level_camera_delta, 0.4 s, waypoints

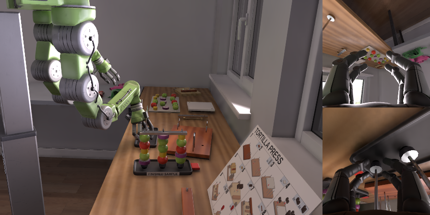R -66 555 1279, 29 94 -18, 54 0 84, 29, tips 18 -23 146, 18 23 147, -18 21 146, -18 -24 147. L -285 340 1656, 42 79 45, -73 -1 69, 44, tips 18 30 146, 18 -30 147, -18 -30 147, -18 30 147. Base. Camera 585, 1 29 96, 100 -2 0

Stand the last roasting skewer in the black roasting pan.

R500498500500494499499t500500500i500500500m500500500r500502500 L500500500500500500499t500500500i500500500m500500500r500500500 B500500500
